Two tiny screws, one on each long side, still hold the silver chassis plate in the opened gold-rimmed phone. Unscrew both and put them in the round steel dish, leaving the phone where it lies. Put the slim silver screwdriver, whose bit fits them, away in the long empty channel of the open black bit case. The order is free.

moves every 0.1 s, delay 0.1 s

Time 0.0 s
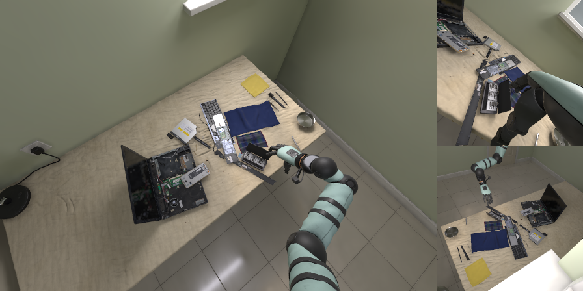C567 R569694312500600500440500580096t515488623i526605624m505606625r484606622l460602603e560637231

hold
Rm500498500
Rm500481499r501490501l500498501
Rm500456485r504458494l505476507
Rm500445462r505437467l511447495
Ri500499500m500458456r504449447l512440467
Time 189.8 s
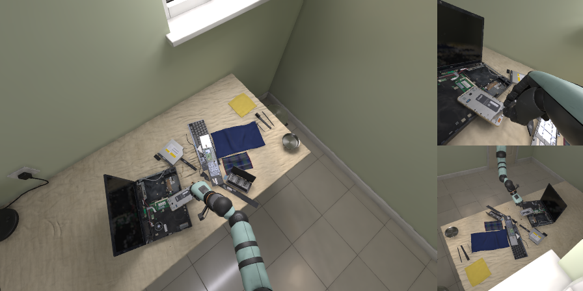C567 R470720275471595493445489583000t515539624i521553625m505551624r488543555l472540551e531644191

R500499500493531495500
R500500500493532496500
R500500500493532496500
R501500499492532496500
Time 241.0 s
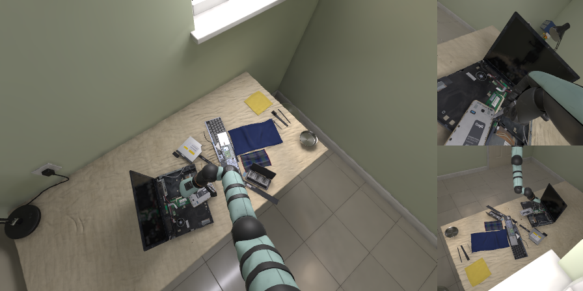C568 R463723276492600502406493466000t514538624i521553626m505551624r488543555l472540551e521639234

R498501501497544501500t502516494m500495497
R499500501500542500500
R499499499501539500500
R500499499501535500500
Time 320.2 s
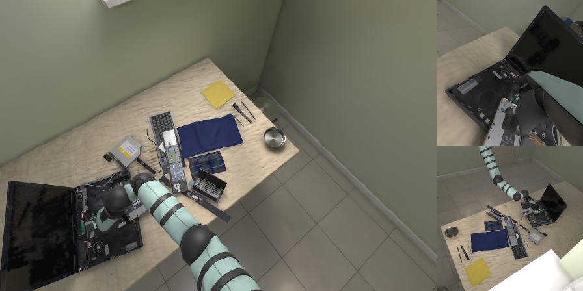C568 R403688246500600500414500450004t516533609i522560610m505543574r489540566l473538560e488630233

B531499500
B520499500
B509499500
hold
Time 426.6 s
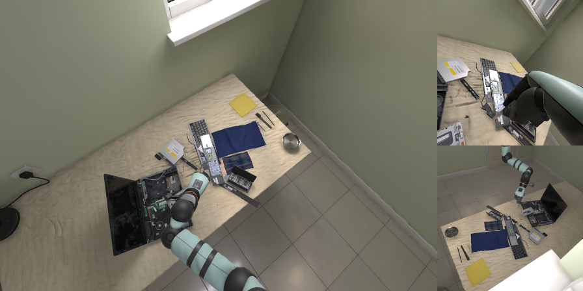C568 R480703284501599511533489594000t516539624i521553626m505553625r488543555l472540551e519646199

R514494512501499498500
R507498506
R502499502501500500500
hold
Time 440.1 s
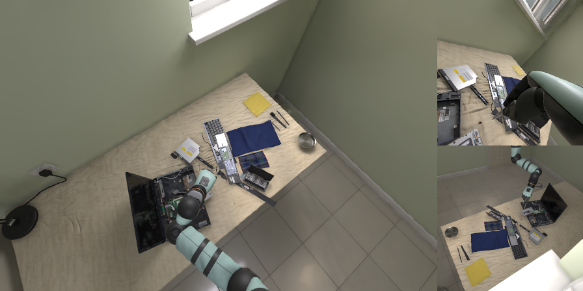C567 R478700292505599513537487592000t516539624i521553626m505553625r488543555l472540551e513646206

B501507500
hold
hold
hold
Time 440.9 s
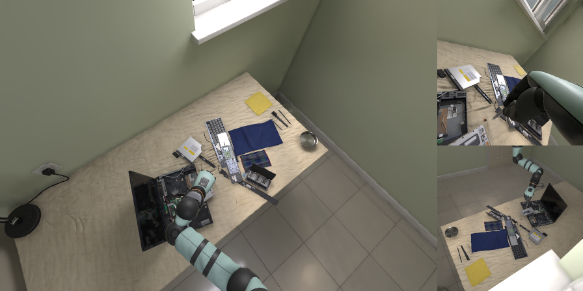C568 R481703288505599513537487592000t516539624i521553626m505553625r488543555l472540551e516647202

R475521487
R473523485500501501500
R474522485499504502500t502514495
R475520485499510503500t502516494i499489496m500495498
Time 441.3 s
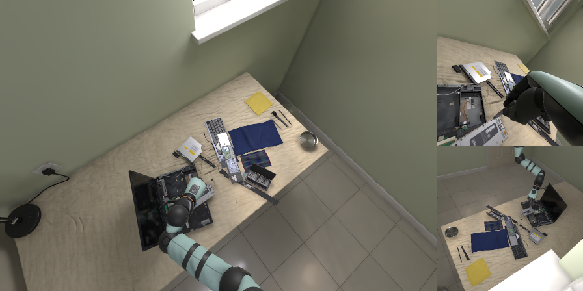C568 R470713282504599513537487592000t516539624i521553626m505553625r488543555l472540551e511646203

R476518486499515503500t502518493i499488495m500494497
R483513489498518503500t503518493m500493497
R491508494498519503500
R497506497499519503500
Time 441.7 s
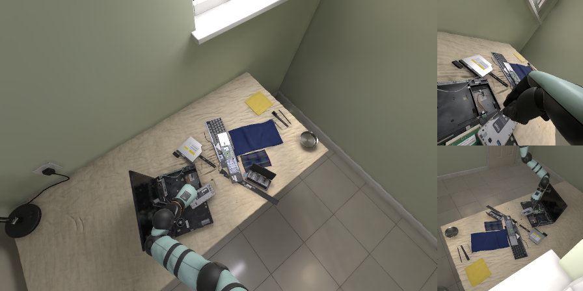C568 R462720277502599510558490581000t515539624i521553626m505553625r488543555l472540551e496641207

R498504498499519503500
R500503498499516502500
R500502499499511501500
R501501499499506500500t503515494i499490496m500495497
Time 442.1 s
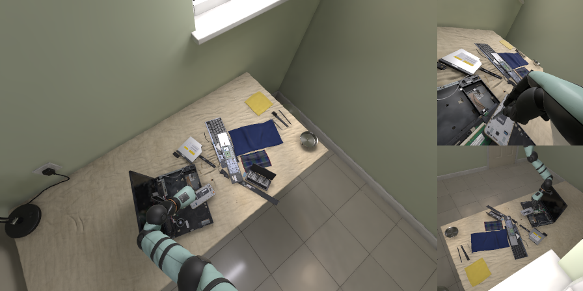C568 R461721275501600509577494563000t515539624i521553626m505553625r488543555l472540551e485635212

Rt502512496i499491497m500496498
R500500500
Ri499490496
hold
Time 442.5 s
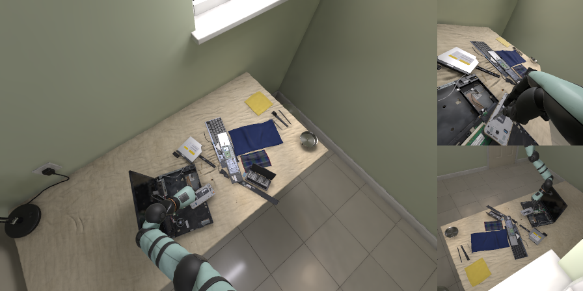C568 R461722275501600509579494561000t515539624i521553626m505553625r488543555l472540551e482634213

hold
hold
R499502500
R499504500
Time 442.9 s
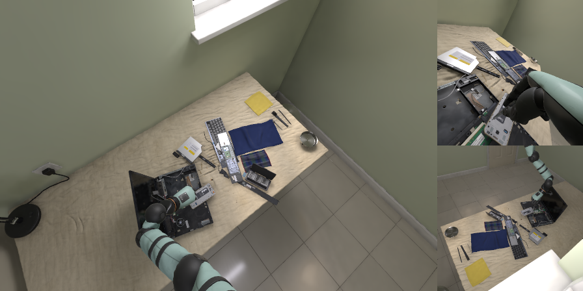C568 R461722275501600509579494561000t515539624i521553626m505553625r488543555l472540551e482633213

R499504501
R500503501
R500502500
hold
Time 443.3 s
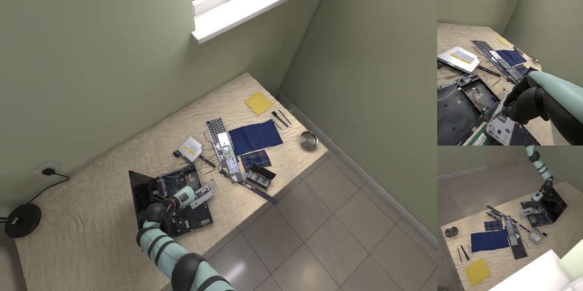C568 R461723276501600509579494561000t515539624i521553626m505553625r488543555l472540551e481633214

R500501500
hold
hold
R500500500
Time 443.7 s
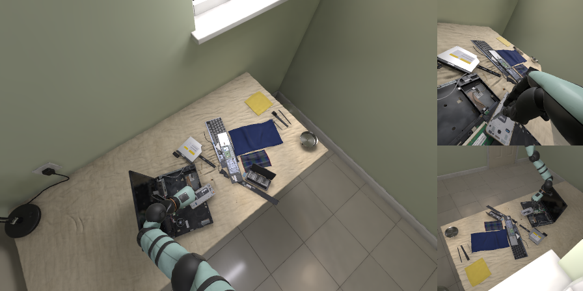C568 R461724276501600509579494561000t515539624i521553626m505553625r488543555l472540551e481633214

hold
hold
hold
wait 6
R500501500
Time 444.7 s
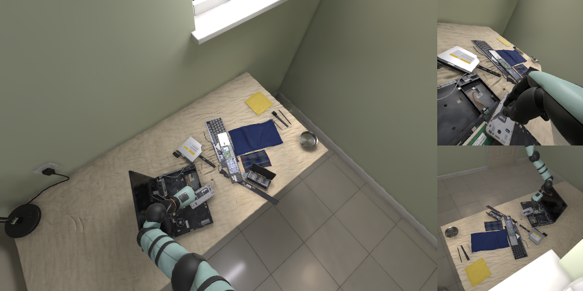C568 R461724276501600509579494561000t515539624i521553626m505553625r488543555l472540551e481633214

hold
R500501500
hold
Rt503514495
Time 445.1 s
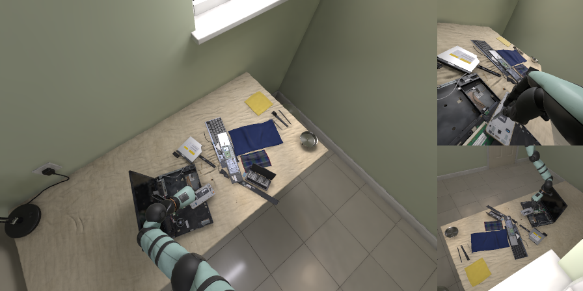C568 R461724276501600509579494561000t515539624i521553626m505553625r488543555l472540551e481633214

Rt503516494i499490496m500494497
Rt503518493i499489495
Ri499488495m500493496
Rt503518493
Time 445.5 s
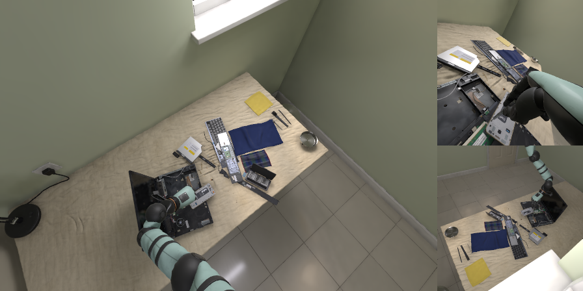C568 R461724276501600509579494561000t515539624i521553626m505553625r488543555l472540551e481633214

hold
hold
hold
R500499499
hold
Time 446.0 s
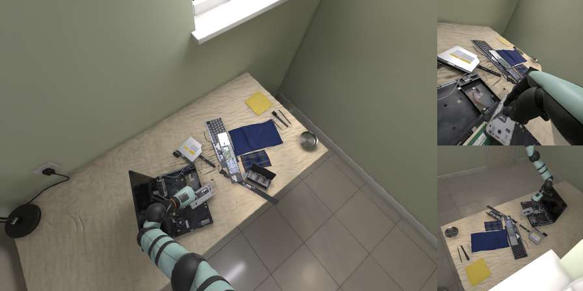C568 R461724276501600509579494561000t516539624i521553626m505553625r488543555l472540551e481633214

Rt502512496i499491496m500496498
hold
hold
R500501500
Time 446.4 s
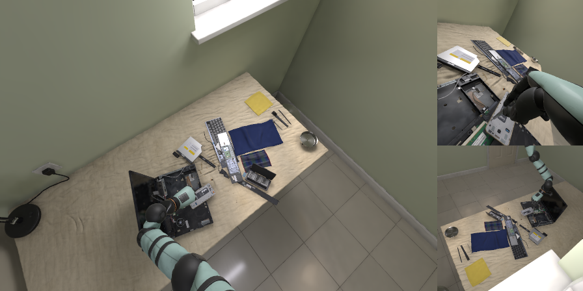C568 R461724275501600508579494561000t515539624i521553625m505553625r488543555l472540551e481633213

R500502500
hold
Rt502513495
Rt503515494i499489496m500494497
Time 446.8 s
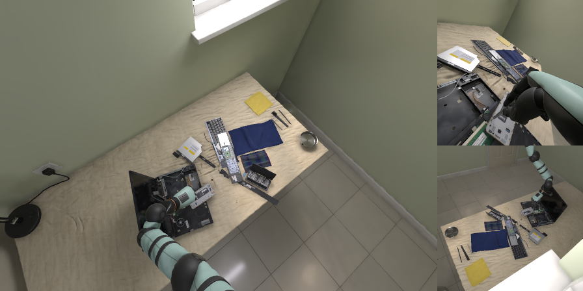C568 R461724276501600509579494561000t515539624i521553625m505553625r488543555l472540551e481633213

Rt503517493
Rt503518493i499488495m500493497
hold
Ri499487495
hold
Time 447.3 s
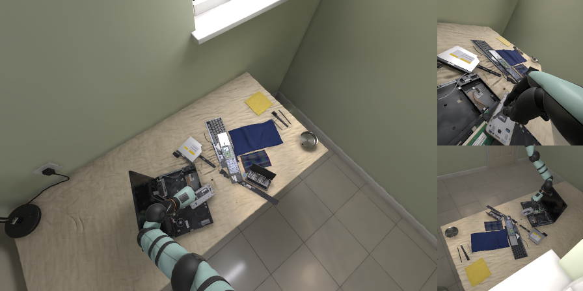C568 R461724276501600509579494561000t516540624i521554626m505553625r488543555l472540551e481633213

hold
R500500500
hold
R500499500t502514495i499489495m500494497
Rt502511496i499491496m500496498
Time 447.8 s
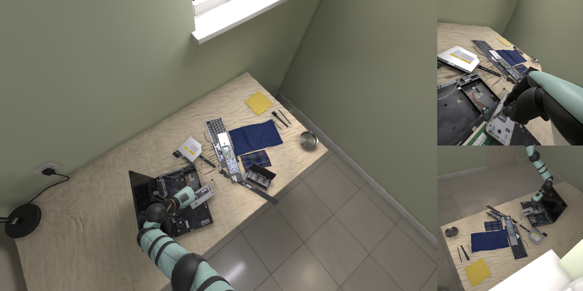C568 R461724276501600509579494561000t516540624i521553626m505553625r488543555l472540551e481633214

R500499499
Rt502512496
hold
hold
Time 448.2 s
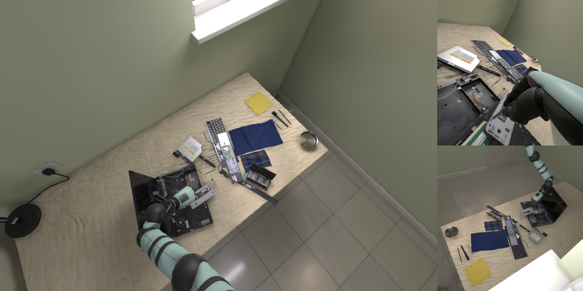C568 R461723275501600508579494561000t516539624i521553625m505553625r488543555l472540551e481633213

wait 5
R500501499
hold
R500501500
hold
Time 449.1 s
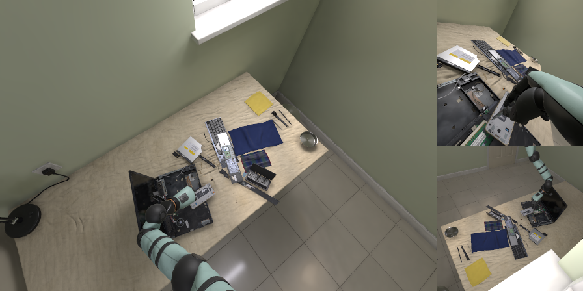C568 R461724275501600509579494561000t516539624i521553625m505553625r488543555l472540551e481633213

R500501500
R500502500
hold
Rt502514495i499490497m500495498
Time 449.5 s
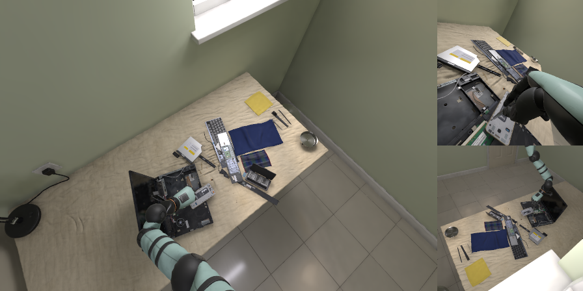C568 R461724275501600509579494561000t516539624i521553625m505553625r488543555l472540551e481633213

Rt502516494i499489496m500494497
Rt502518493i499488495m500493497
hold
hold
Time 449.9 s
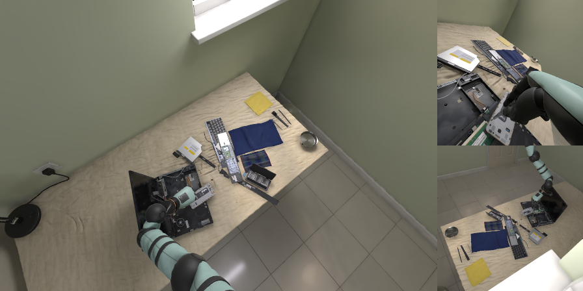C568 R461724275501600509579494561000t515539624i521553626m505553625r488543555l472540551e481633213

hold
R500502500500499500500
R499502500500495499500
R499502500500489498500
R498502499500484497500
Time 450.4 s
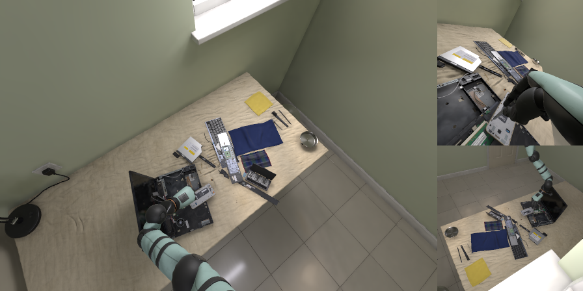C568 R460724275502600509577493563000t515539624i521553625m505553625r488543555l472540551e482633213

R497502499501480496500
R497502498501478496500
R499502498501478497500
R499502498501481498500
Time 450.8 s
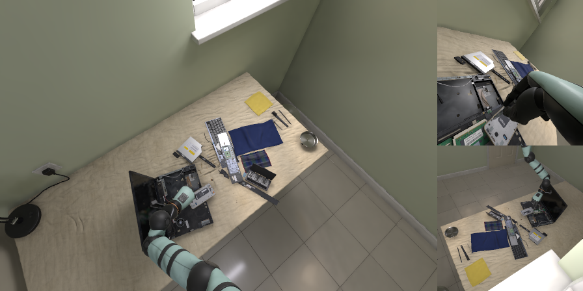C568 R459724275505599510556489582000t515539624i521553625m505553625r488543555l472540551e490638208

R500502498501486499500
R500502499501492500500
hold
hold
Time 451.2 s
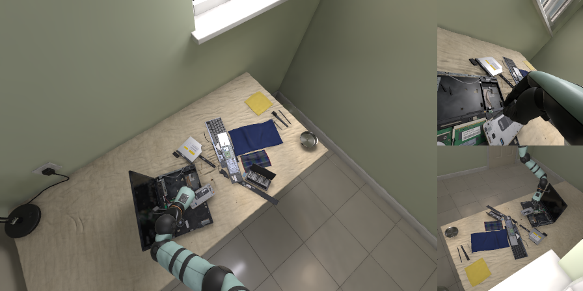C568 R459724275504599513538487592000t515539624i521553625m505553625r488543555l472540551e499643204

hold
hold
R501502499499494500500
R501502499499487500500
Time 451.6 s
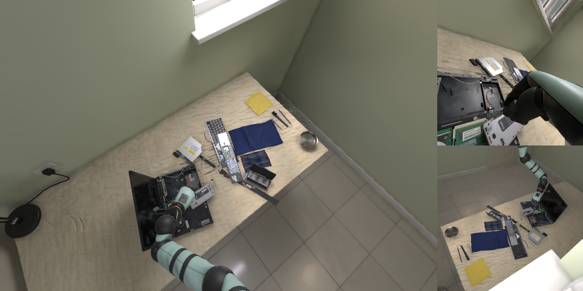C568 R458724275504599513536487592000t515539624i521553625m505553625r488543555l472540551e500643204

R503502499500480500500
R502502499501475500500
R503502499500473500500
R502502499500473500500
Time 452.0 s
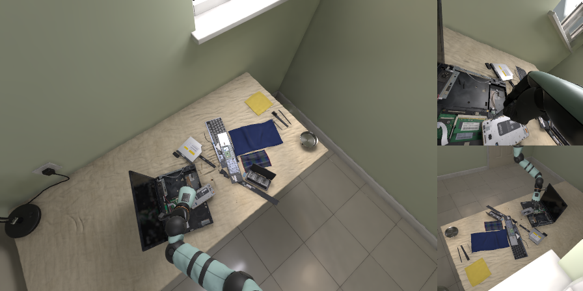C568 R459724275501599513505487599000t515539624i521553625m505553625r488543555l472540551e514646200

R502502499500472501500
R502501499500472501500
R503502499500473501500
R502502499500473501500
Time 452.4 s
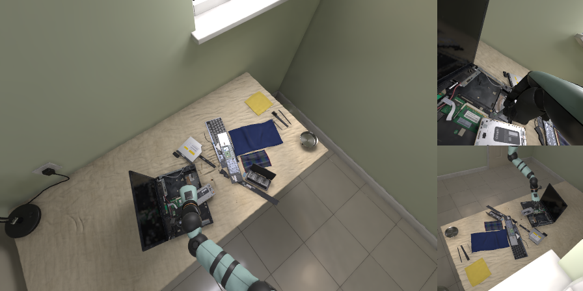C568 R459724275496599512465487593000t515539624i521553625m505553625r488543555l472540551e529648194

R502502499500472501500
R502502499500472501500
R503502499500473500500
R502502499499473500500
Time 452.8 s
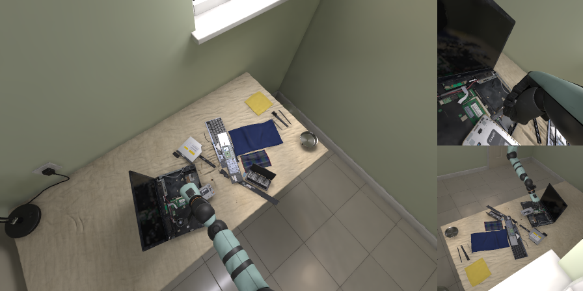C568 R460724275491599510431487571000t515539624i521553625m505553625r488543555l472540551e531648190

R502502500499473501500
R502502501499473501500
R502502501499472500500
R502502501499472500500
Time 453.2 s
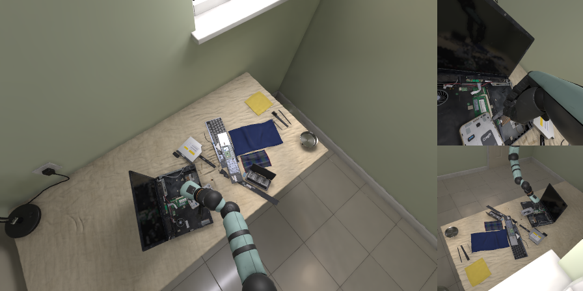C568 R460724275488599506410486542000t515539624i521553625m505553625r488543555l472540551e527648199

R502502501499472500500
R501502500499473499500
R501501500500473499500
R500501499501472498500
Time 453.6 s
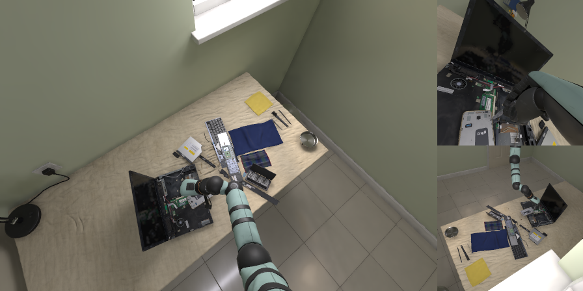C568 R460724275487599500401487498000t515539624i521553625m505553625r488543555l472540551e524645218

R499501499502472498500
R499501497502474498500
R500501496502478497500
R499501496502483498500
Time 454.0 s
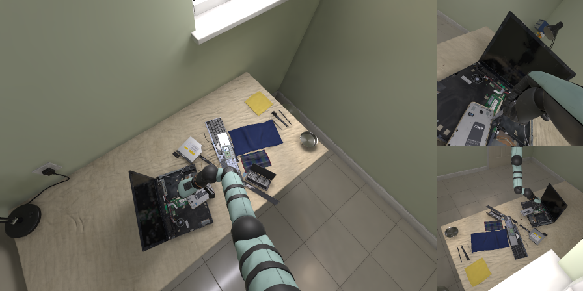C568 R460724275490600500409491459000t515539624i521553625m505553625r488543555l472540551e520637237

R500501498501490499500
hold
hold
R500501499
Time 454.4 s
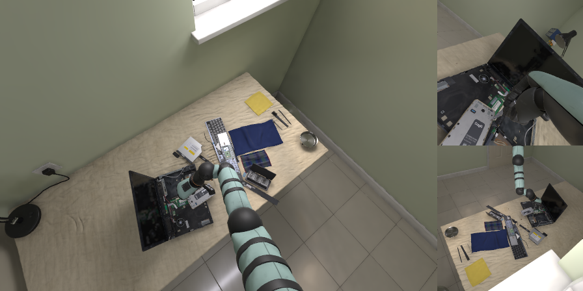C568 R460724274491600500415493448000t515539624i521553625m505553625r488543555l472540551e517634243

hold
hold
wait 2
R500500500
hold
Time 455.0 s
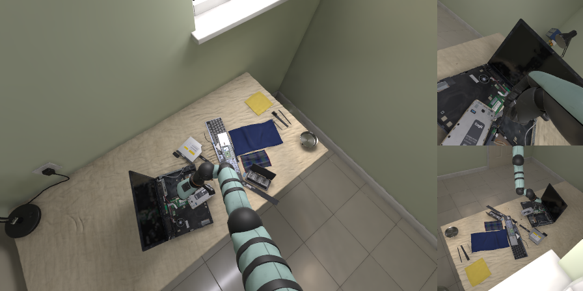C568 R460724274492600500415493448000t515539624i521553625m505553625r488543555l472540551e517634243

R500499500t503515495i499490496m500494497
Rt503512496i499492497m500495497
R500498501
R500498501
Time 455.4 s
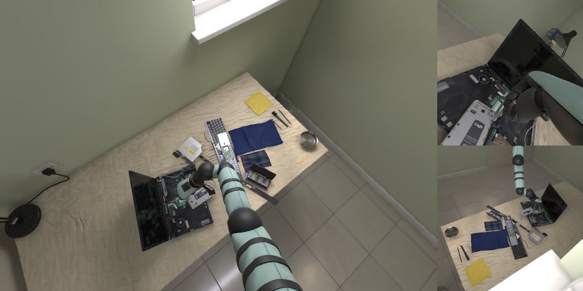C568 R460724274492600500415493448000t516539624i521553626m505553625r488543555l472540551e517634242

R500498500t502512496
R500497500
R500497500500502500500
R500498502498512501500
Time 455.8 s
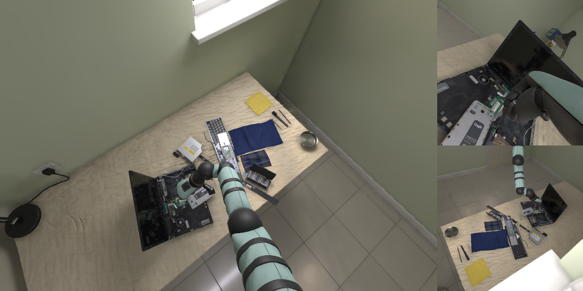C568 R460722274492600500415493448000t516539624i521554626m505553625r488543555l472540551e517634242

R501500502496522502500
R502500502496531503500t501513495i499491496
R502500501497537503500
R501501498498539502500t502515494i499490496
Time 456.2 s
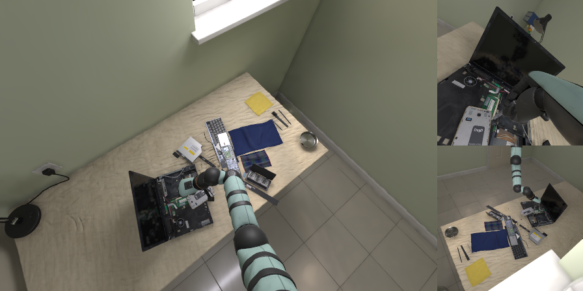C568 R460722275488599498402488484000t516539624i521554626m505553625r488543555l472540551e521640231

R499500499500540501500t502517494i499489496m500493497
R498500498501539501500t502518493i499488495m500493496
R499500498501536500500
R500500499501532500500
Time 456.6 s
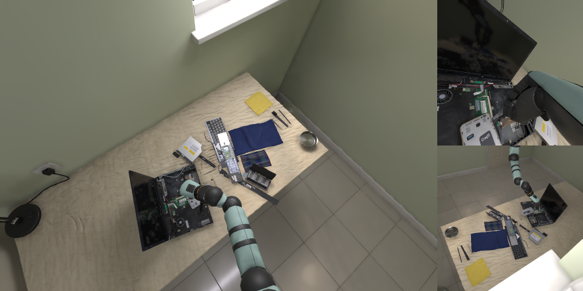C568 R460722275487599503407487535000t516540624i521554626m505553625r488543555l472540551e526647202

R499500500502530500500
R499500499502530499500
R499500499501529499500
R499500500501529499500
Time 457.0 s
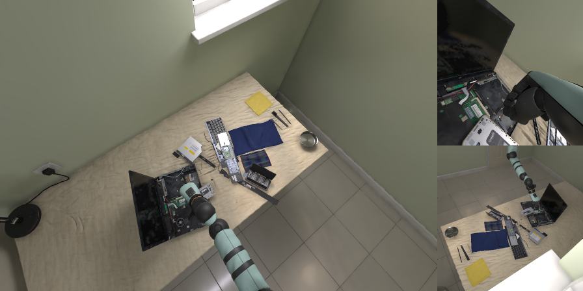C568 R460722275491599509437487577000t515540624i521553625m505553625r488543555l472540551e531647190

R498500500501529499500
R498500500501530499500
R498501500500530499500
R497501500500532499500
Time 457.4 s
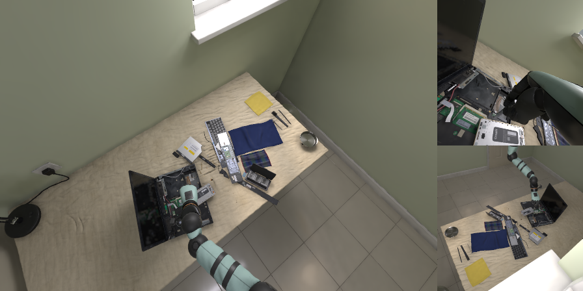C568 R460722275496599513477487596000t515540624i521553625m505553625r488543555l472540551e530648193

R497501500500536499500
R497500500500539499500
R499499500499540500500
R501499501498541502500
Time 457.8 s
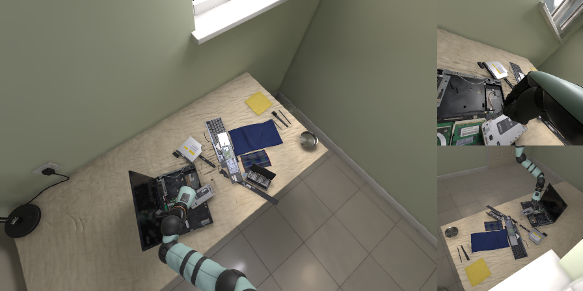C568 R459722275502599513531487594000t515540624i521553625m505553625r488543555l472540551e509645201

R502499502497539503500
R503498501498533504500
R504499500498523504500
R503500499499511501500t502514495i499489496m500494497
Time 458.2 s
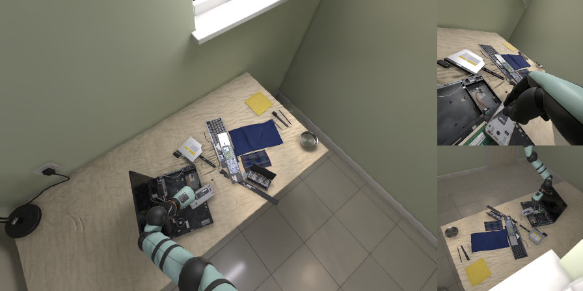C568 R460722275501600509575493565000t515540624i521553625m505553625r488543555l472540551e485636211

Rt502512495i499490496
Rt502511497i499491497m500495498
R500500500499500500500t502511496
hold
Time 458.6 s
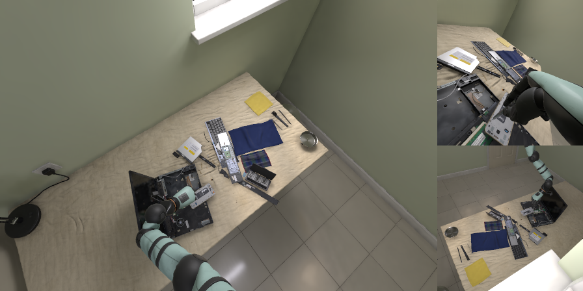C568 R461722275501600509579494561000t516539624i521554626m505553625r488543555l472540551e482633213

hold
hold
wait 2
R500501500
R500502500
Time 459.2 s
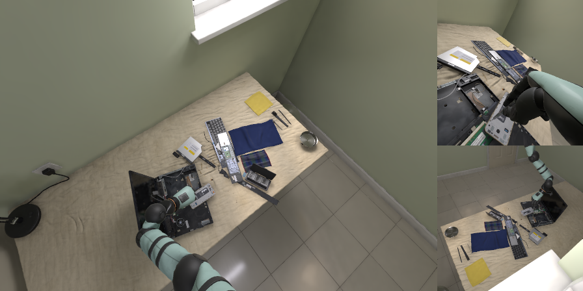C568 R461722275501600508579494561000t516539624i521553626m505553625r488543555l472540551e482633213

R500503500
R500503500
R500502500
hold
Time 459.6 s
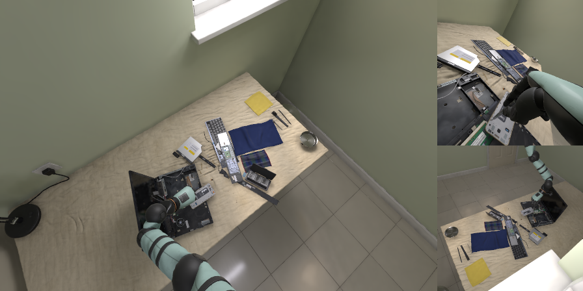C568 R461723275501600508579494561000t516539624i521553626m505553625r488543555l472540551e482633213

R500501500
hold
R500502500
hold
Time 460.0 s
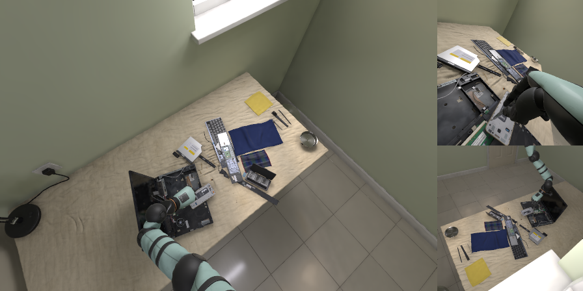C568 R461724275501600508579494561000t516539624i521553626m505553625r488543555l472540551e482633213

Rt501513496i499490496
Rt501515495m500494497
Rt502517494i499488495
Rt502518493m500493496
